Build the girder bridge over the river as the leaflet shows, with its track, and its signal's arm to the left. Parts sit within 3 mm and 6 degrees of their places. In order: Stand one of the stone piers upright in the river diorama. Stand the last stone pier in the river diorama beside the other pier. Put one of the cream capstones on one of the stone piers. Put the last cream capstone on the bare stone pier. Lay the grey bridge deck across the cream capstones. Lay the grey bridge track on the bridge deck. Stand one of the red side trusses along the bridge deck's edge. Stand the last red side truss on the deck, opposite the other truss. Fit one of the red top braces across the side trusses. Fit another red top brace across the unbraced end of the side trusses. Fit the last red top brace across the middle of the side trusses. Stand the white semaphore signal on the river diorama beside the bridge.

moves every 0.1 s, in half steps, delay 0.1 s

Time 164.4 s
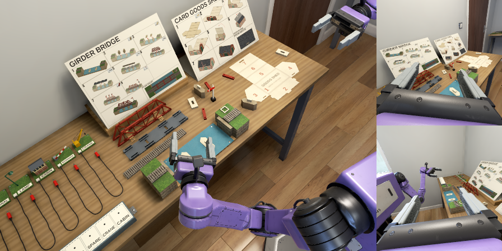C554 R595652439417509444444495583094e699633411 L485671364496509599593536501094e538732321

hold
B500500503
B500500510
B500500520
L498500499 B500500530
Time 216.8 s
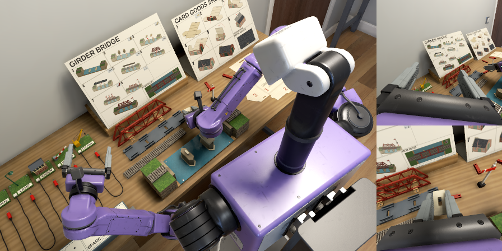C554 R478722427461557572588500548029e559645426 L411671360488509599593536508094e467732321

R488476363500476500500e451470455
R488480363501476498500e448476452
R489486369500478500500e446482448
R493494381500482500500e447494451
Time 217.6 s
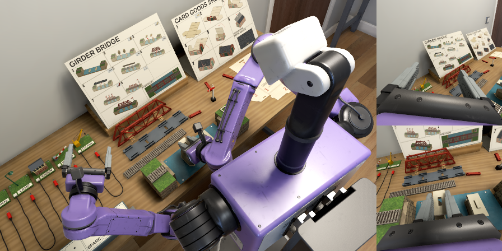C554 R475718389447556563577500564029e543639412 L411671360488509599593536508094e467732321

R499512484
hold
hold
hold
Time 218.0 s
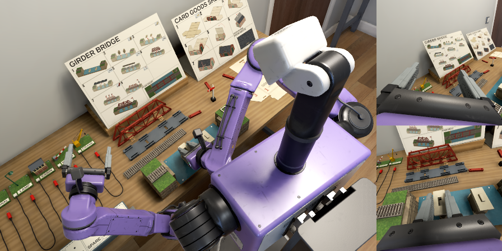C554 R475720386447556563576500565029e540641410 L411671360488509599593536508094e467732321

R500502500498500499500
R500506500
R500510500
R500512500
R500516500
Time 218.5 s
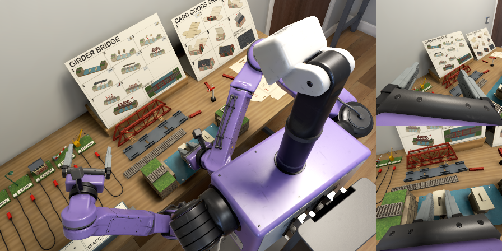C554 R475721386447557563576500564029e540642410 L411671360488509599593536508094e467732321

R500518500
R501524498
R500528500
R497518500
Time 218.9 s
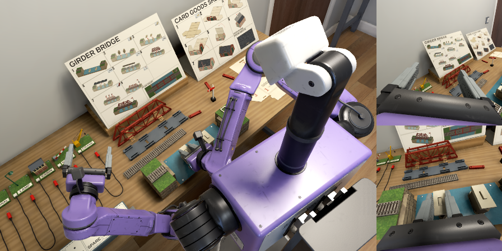C554 R475724386447557563576500565029e539643410 L411671360488509599593536508094e467732321

hold
hold
hold
hold
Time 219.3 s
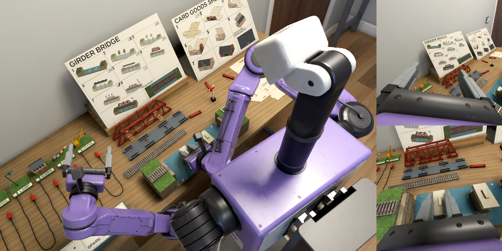C554 R475725386447557563576500564029e538644409 L411671360488509599593536508094e467732321

R501504498500500497515
hold
R500502500500500500500
hold
hold
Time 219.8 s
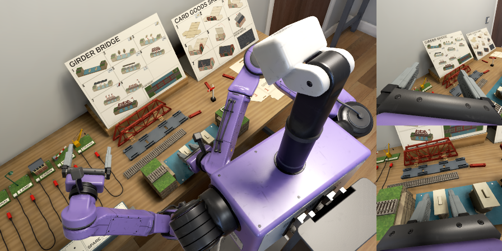C554 R475726386447557563576500565044e538645409 L411671360488509599593536508094e467732321

hold
hold
R506482492
R511466488500498500500
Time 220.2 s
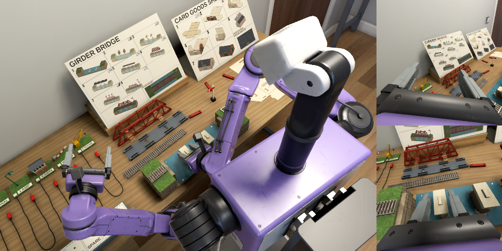C554 R475726386447557563576500565044e538644409 L411671360488509599593536508094e467732321

R505456504500486500500
R496458526500472500507
R483468547500460500500
R478480554500454500505
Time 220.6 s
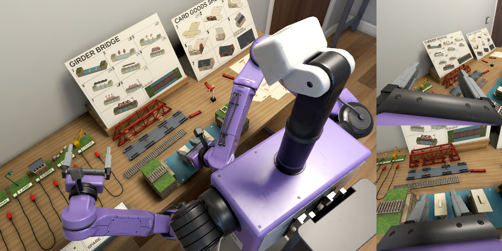C554 R475719387442557558571500571051e542641412 L411671359488509599593536508094e467732321

R477490552500452500500
R476496547500450500505
R475498544500450500500e590516556
R478500541500450500504
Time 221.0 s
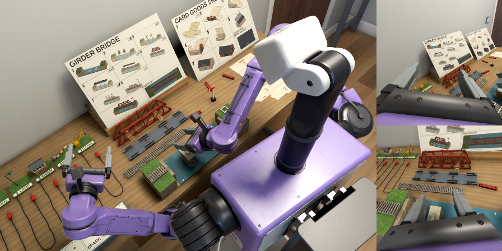C554 R471717395429557541549500587061e557642424 L411671360488509599593536508094e467732321

R479502539499450502500
R480502537499450502505
R480502537499450502500
R481504536500452500500
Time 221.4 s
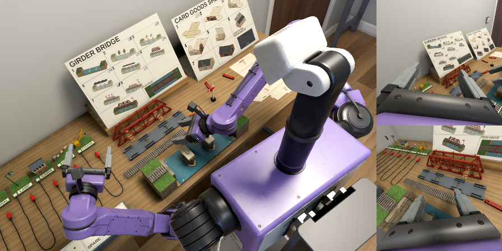C554 R467718402420557520524500597070e570645431 L411671360488509599593536508094e467732321

R481504536500452500500
R481504536500450500500
R481504536499450502500
R481504536499450502503
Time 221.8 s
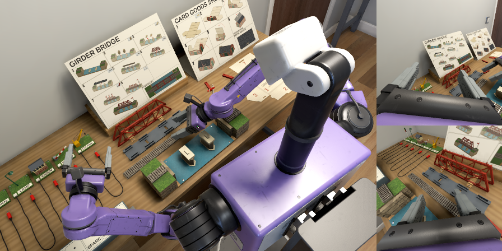C554 R464719408418557495494500600070e578645433 L411671360488509599593536508094e467732321

R481506536499450502500
R483506537499450502500
R482508539499450502500
R481510540500450500500
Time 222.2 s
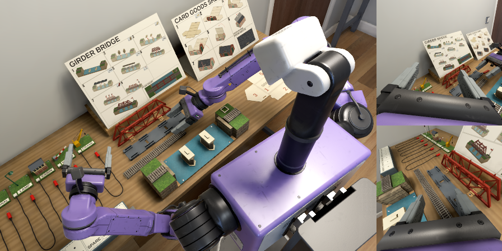C554 R461720414421557476470500596073e575642432 L411671360488509599593536508094e467732321

R478514544500450500500
R477518545500452500500
R474530543500456500500
R471538540500464500500
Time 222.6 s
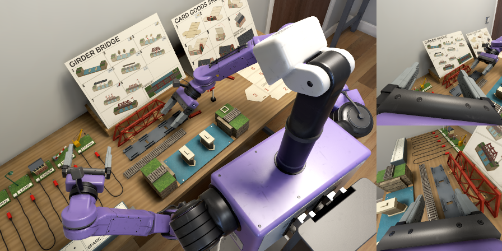C554 R457722421431556455446500584073e566645430 L411671360488509599593536508094e467732321

R476534527
hold
R495506504502496501500
hold
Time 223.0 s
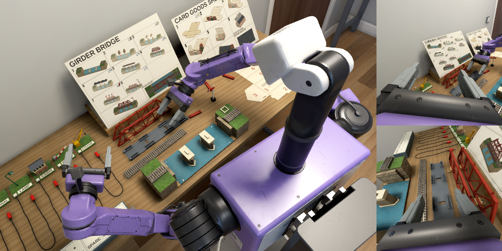C554 R454727425437556447436501577073e557655428 L411671360488509599593536508094e467732321

hold
hold
R489526492
R480548483
